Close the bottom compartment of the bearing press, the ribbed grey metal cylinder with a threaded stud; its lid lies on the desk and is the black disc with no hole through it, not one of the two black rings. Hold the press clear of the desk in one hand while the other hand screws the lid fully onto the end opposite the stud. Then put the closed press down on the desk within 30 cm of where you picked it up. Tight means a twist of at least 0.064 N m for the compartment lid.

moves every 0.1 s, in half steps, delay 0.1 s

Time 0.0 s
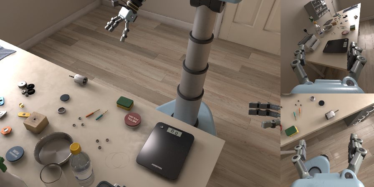C545 R469655504445574462443499582104e523609602 L593651374401512508512544589104e667615442

hold
E503490
E512465
E522435
E528415
E528417
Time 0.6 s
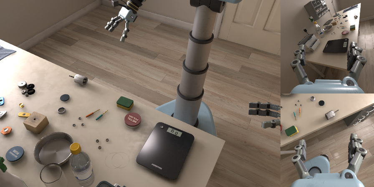C545 R469655504445574462443499582104e523609602 L593651374401512508512544589104e667615442

E520440
hold
hold
hold
hold
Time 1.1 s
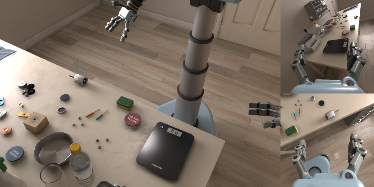C545 R469655504445574462443499582104e523609602 L593651374401512508512544589104e667615442

hold
hold
R480496485499514502460 L482488502508498494460
R462492470500528506500 L462476506516496489500
R453490463500536506500 L454472506522496486500
R453490463500536506500 L456472506521496488500
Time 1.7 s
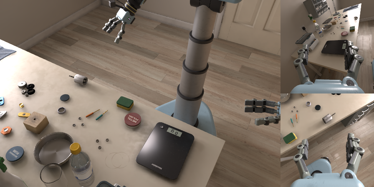C545 R464654500438573470455498589089e527616594 L588648375402517507513536592085e668615443

R453490463499536508500 L456472506521496488500
R455490466499536508500 L455472508521498488500
R455490466500536506500 L456470506521498488500
R455488464500534506500 L456470506522496486500
R455488464499534508500 L455472508522496486500
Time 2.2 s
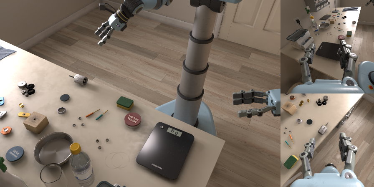C545 R451651491428569492486497599064e532631565 L576641377404527508513516598064e667616442

R456490466499536508500 L455472508521496488500
R456490466499536508500 L456472506521496488500
R455490466500534506500 L456470506521496488500
R455490466500534506500 L455470508522498486500
R456490468499536508500 L455472508522498486500
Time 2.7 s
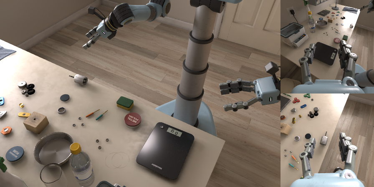C545 R439649481425564516518498598064e525634539 L564633378408537511509495599064e659618440

R458490467499534508500 L455472508519496487500
R462490468498530506500 L459472507518496489500
R477492482499520504500 L475482504513498494500
L493492502505500497500
R502498501 L501498503
